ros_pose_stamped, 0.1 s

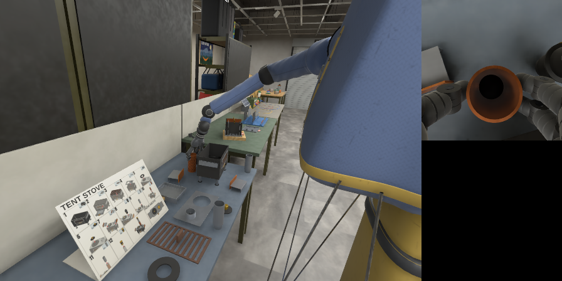R 849 -488 115, 35 -6 -93, -16 -99 0, 50, tips 0 -36 176, 15 36 178, -15 37 178. Base. Camera 182 664 721, 39 -85 -34, -90 -43 5
pose: {position: {x: 0.8494, y: -0.4882, z: 0.1146}, orientation: {x: 0.980, y: -0.077, z: 0.182, w: 0.016}}
gripper: {position: 0.0501}
thumb: {thumb_x: 0.0000, thumb_y: -0.0359, thumb_z: 0.1761}
index: {index_x: 0.0152, index_y: 0.0364, index_z: 0.1777}
middle: {middle_x: -0.0152, middle_y: 0.0371, middle_z: 0.1779}
base: {forward: 0.0000, left: 0.0000, turn_left: 0.000}

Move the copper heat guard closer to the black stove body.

pose: {position: {x: 0.8492, y: -0.4882, z: 0.1152}, orientation: {x: 0.980, y: -0.078, z: 0.181, w: 0.016}}
gripper: {position: 0.0378}
thumb: {thumb_x: 0.0000, thumb_y: -0.0370, thumb_z: 0.1761}
